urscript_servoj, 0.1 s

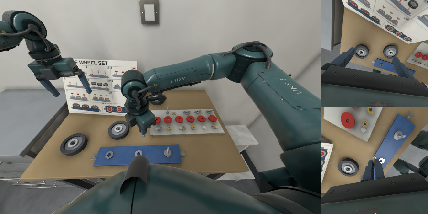R joints 97 14 -97 109 -85 82 -29, 353 15 120, 0 1 -100, -84 -55 -1, 7. L joints 110 47 -100 86 -77 96 -141, 508 271 227, 0 0 -100, 0 -100 0, 110. Torso joints 401. Base. Head -10 45. Camera 110 -14 482, 70 -12 -70, -17 -99 0
servoj([1.6996, 0.2474, -1.6909, 1.8985, -1.4824, 1.4397, -0.5106]) # right
rq_move(239) # right
servoj([1.9224, 0.8186, -1.7470, 1.5049, -1.3403, 1.6688, -2.4644]) # left
rq_move(0) # left
set_torso([0.401])
set_base([0.000, 0.000, 0.0000])
set_head([-0.1716, 0.7807])

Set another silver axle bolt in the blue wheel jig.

servoj([1.6621, 0.1933, -1.7221, 1.9568, -1.5342, 1.4029, -0.3981]) # right
rq_move(255) # right
servoj([1.9221, 0.8172, -1.7471, 1.5038, -1.3406, 1.6685, -2.4642]) # left
set_base([0.000, 0.000, -0.0001])
